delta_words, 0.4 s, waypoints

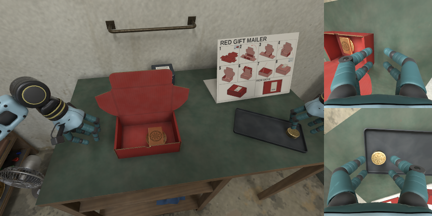R 561 519 372, 0 100 0, -95 0 30, 51, tips 18 -34 131, 19 34 131, -19 33 131, -19 -34 131. L -241 465 292, 34 94 4, -93 34 -12, 24, tips 19 20 131, 19 -20 132, -19 -20 131, -19 20 131. Base. Camera 594, 0 75 67, 100 0 0

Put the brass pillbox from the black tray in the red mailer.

R left 4 down 42 away 4 close 23t500512498i500482497m500482497r500518497 L right 0 tipaway 0 open 1t500500500i500500500m500500500r500500500 B500500500
